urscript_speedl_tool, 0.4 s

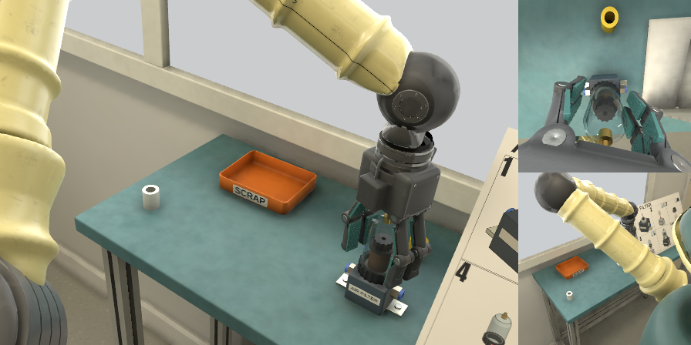R 184 476 551, -1 100 0, 55 0 -84, 70. Camera 1353, 3 54 84, 100 -5 0

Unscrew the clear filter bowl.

speedl(in_tool([0.000, 0.001, 0.011, 0.00, 0.00, 0.00]), a=5)
rq_move(97)
